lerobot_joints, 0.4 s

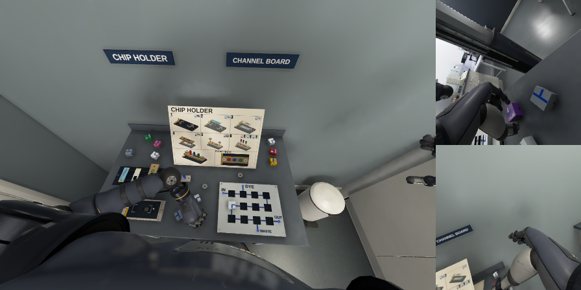R joints -2 25 63 133 83 -88 38, 377 -392 411, 51 72 -47, 86 -47 22, 96, tips 15 -12 123, 21 106 124, 4 106 125, -13 107 122, -28 104 102. L joints 1 45 -44 119 74 -77 -118, 225 117 27, 17 -35 -92, 90 44 0, 26, tips 15 -18 124, 15 -75 125, 6 -44 74, -10 -40 66, -21 -39 59. Torso joints 846. Base. Head 12 54. Camera 121 15 697, 57 12 -81, 21 -98 0
{"right_j1.pos": -2.3, "right_j2.pos": 24.5, "right_j3.pos": 63.0, "right_j4.pos": 133.2, "right_j5.pos": 82.7, "right_j6.pos": -88.0, "right_j7.pos": 38.0, "right_grip.pos": 100, "right_thumb_x.pos": 14.9, "right_thumb_y.pos": -12.0, "right_thumb_z.pos": 123.1, "right_index_x.pos": 21.1, "right_index_y.pos": 105.6, "right_index_z.pos": 124.2, "right_middle_x.pos": 3.9, "right_middle_y.pos": 106.3, "right_middle_z.pos": 125.3, "right_ring_x.pos": -12.6, "right_ring_y.pos": 106.7, "right_ring_z.pos": 121.6, "right_little_x.pos": -28.2, "right_little_y.pos": 104.3, "right_little_z.pos": 102.2, "left_j1.pos": 1.0, "left_j2.pos": 45.1, "left_j3.pos": -43.9, "left_j4.pos": 118.8, "left_j5.pos": 73.9, "left_j6.pos": -77.4, "left_j7.pos": -118.1, "left_grip.pos": 27, "left_thumb_x.pos": 15.5, "left_thumb_y.pos": -18.0, "left_thumb_z.pos": 124.4, "left_index_x.pos": 15.2, "left_index_y.pos": -74.6, "left_index_z.pos": 125.4, "left_middle_x.pos": 6.4, "left_middle_y.pos": -43.7, "left_middle_z.pos": 73.9, "left_ring_x.pos": -9.8, "left_ring_y.pos": -40.0, "left_ring_z.pos": 65.8, "left_little_x.pos": -21.0, "left_little_y.pos": -39.0, "left_little_z.pos": 59.2, "t1.pos": 846.2, "forward.pos": 0.0, "left.pos": 0.0, "turn_left.pos": 0.0, "pan.pos": 12.0, "tilt.pos": 54.5}

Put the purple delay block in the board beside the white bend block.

{"right_j1.pos": -2.3, "right_j2.pos": 24.5, "right_j3.pos": 62.9, "right_j4.pos": 133.2, "right_j5.pos": 82.7, "right_j6.pos": -88.0, "right_j7.pos": 38.0, "right_grip.pos": 100, "right_thumb_x.pos": 14.9, "right_thumb_y.pos": -12.0, "right_thumb_z.pos": 123.1, "right_index_x.pos": 21.1, "right_index_y.pos": 105.6, "right_index_z.pos": 124.3, "right_middle_x.pos": 3.9, "right_middle_y.pos": 106.3, "right_middle_z.pos": 125.3, "right_ring_x.pos": -12.6, "right_ring_y.pos": 106.7, "right_ring_z.pos": 121.6, "right_little_x.pos": -28.2, "right_little_y.pos": 104.3, "right_little_z.pos": 102.2, "left_j1.pos": 0.9, "left_j2.pos": 44.9, "left_j3.pos": -44.1, "left_j4.pos": 118.0, "left_j5.pos": 73.7, "left_j6.pos": -77.0, "left_j7.pos": -118.7, "left_grip.pos": 17, "left_thumb_x.pos": 15.5, "left_thumb_y.pos": -24.0, "left_thumb_z.pos": 124.4, "left_index_x.pos": 15.3, "left_index_y.pos": -66.5, "left_index_z.pos": 125.4, "left_middle_x.pos": 6.4, "left_middle_y.pos": -43.8, "left_middle_z.pos": 74.0, "left_ring_x.pos": -9.9, "left_ring_y.pos": -40.0, "left_ring_z.pos": 65.7, "left_little_x.pos": -21.0, "left_little_y.pos": -39.0, "left_little_z.pos": 58.9, "t1.pos": 846.2, "forward.pos": 0.0, "left.pos": 0.0, "turn_left.pos": 0.0, "pan.pos": 12.0, "tilt.pos": 54.4}
